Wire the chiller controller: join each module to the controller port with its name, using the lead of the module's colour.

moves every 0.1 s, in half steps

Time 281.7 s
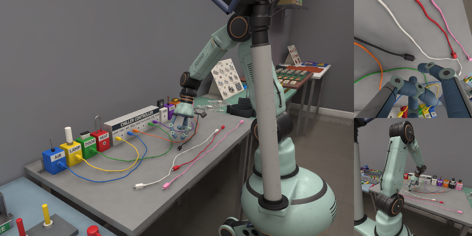C519 R504617518482591462461458418029t500528602i516510647m483510647e560501496

R509534508500492500500
R507548510497492500500
R504552507497492500500
R502540504
R501524501
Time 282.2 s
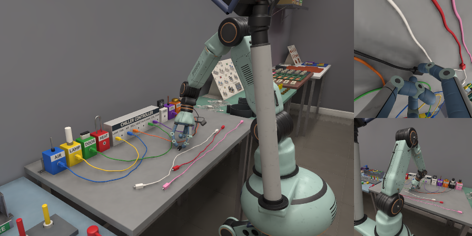C519 R505629520484590460466457416028t500528602i516510647m483510647e553506503

R500510500
hold
R500500500
hold
Ri492495500m508495500
Ri483490490m517490490
Ri483490490m517490490
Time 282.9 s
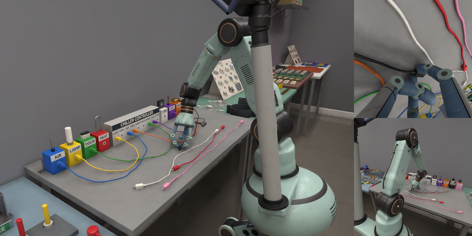C519 R505629519484590460466457416025t500528602i514508647m486508647e553506504

Ri483490489m517491489
Ri481495489m519495489
Ri479498488m521499488
Rm521500489
Ri480499489
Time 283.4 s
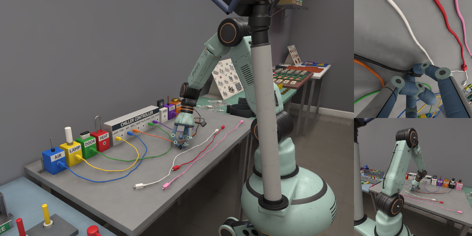C519 R505629519484590460466457416018t500528602i512501644m488501643e553506504

hold
hold
R500486503500504500500
R499470507500510500500
R497458511500520500500
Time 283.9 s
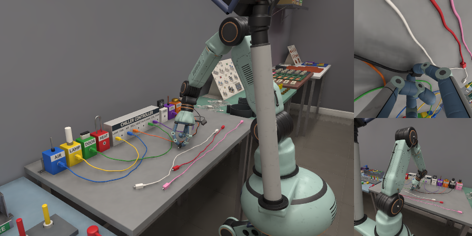C519 R505626520483590461463457418018t500528602i512502644m489502643e555505502

R496458516499530501500
R494462524499534501500
R492468531499536501500
R490476537497538503500
R490482540497536503500
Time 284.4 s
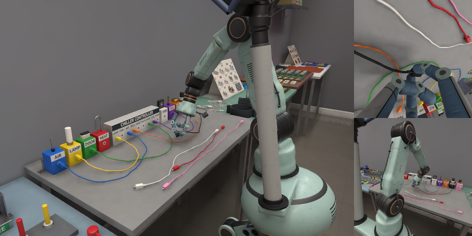C519 R503617528470589467440455434019t500528602i512502644m489502643e561501498

R488488541499536501500
R487492543499536501500
R487494543499536501500
R487496543499536501500
R487496543500538503500
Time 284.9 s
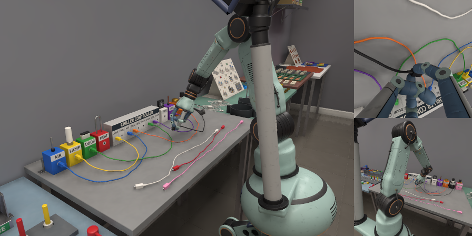C519 R499615539459588477422453458018t500528602i512502644m489502643e561502499

R486496541500538503500
R486496541500536503500
R486496541500536503500
R486496541500536503500
R486496541500536503500
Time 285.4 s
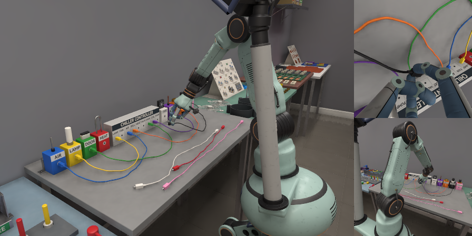C519 R495614550452587491414452484019t500528602i512502644m489502643e561502500

R484496543500536503500
R484496540501536501500
R484496540501536501500
R481496540500538503500
R481502540500538503500
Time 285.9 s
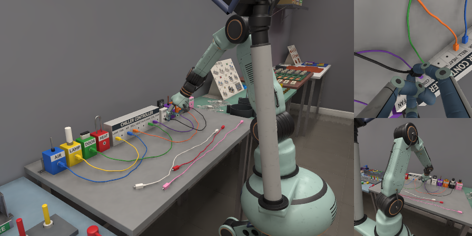C519 R490613563451586510415450517018t500528602i512502644m489502643e559503502

R480506539501536501500
R476512537503536503500
R473518535503536503500
R473528529501528501500
R472534526501520501500
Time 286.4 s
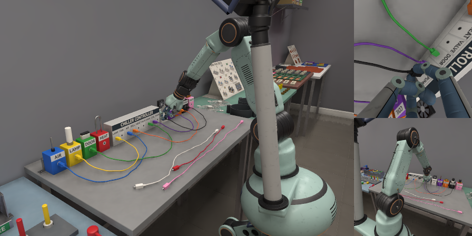C519 R484617573455585526426448542019t500528602i512502644m489502643e554506506

R479530516
R487520507
R494508503
hold
hold
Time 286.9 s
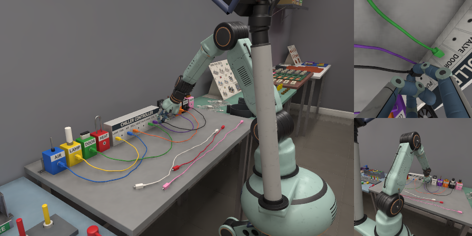C519 R481621576456585528428448545018t500528602i512501644m489502643e550509509

hold
R505502510500502503500
R508504521500504503500
R506504525501504501500
R502502524501504501500
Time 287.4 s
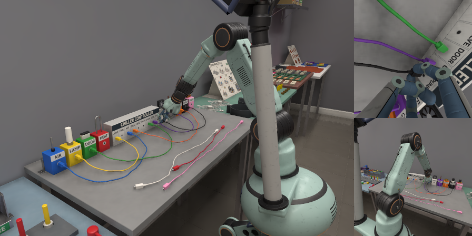C519 R482622579455585529429447546019t500528602i512502644m489502643e550510511

R496502516
R495502509
R492500506
R492498506
R492500506
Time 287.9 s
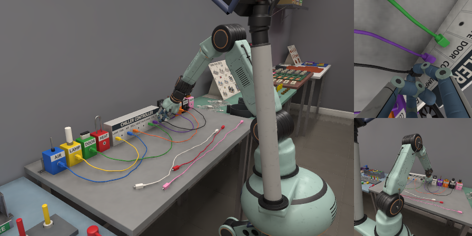C519 R480622582455584530430446547018t500528602i512501644m489502643e549512512

R492500506
R490500505
R490502505
R493502504
hold
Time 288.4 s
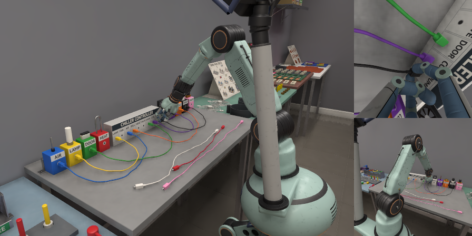C519 R479622583455584530430446547018t500528602i512500643m489500642e548512513

R499500501
hold
R499500501
hold
hold
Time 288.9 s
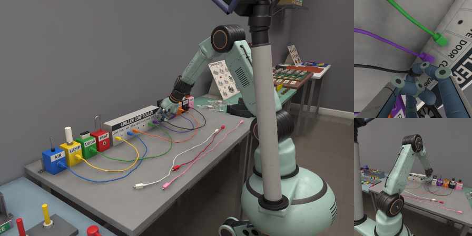C519 R479622583455584530430446547018t500528602i512500643m489500643e548512513

hold
Rt500500498i499503498m501503498
Ri508505499m492505499
Ri508505499
Ri508505498m492505498
Rt500500501i506505501m493505501
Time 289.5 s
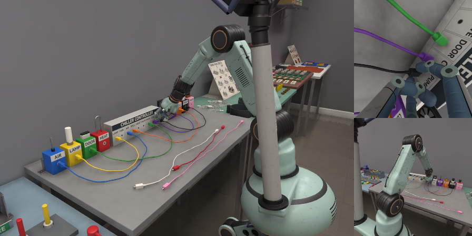C519 R479622583455584530430446547028t500528600i519505641m482504641e548512513

Rt500500502i501504504m499504504
Ri496502503m504502503
Ri495501503m506501503
Ri496501502m503501502
Rm501501502
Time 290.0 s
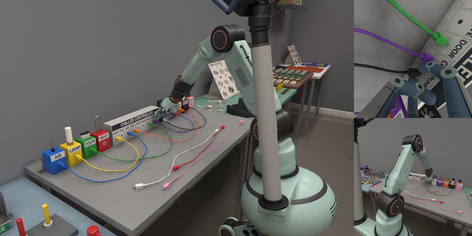C519 R479622583455584530430446547029t500528602i518509645m483509645e548512513

hold
hold
R508502494497500497500
R519504488496502493500
R524504487494502492500
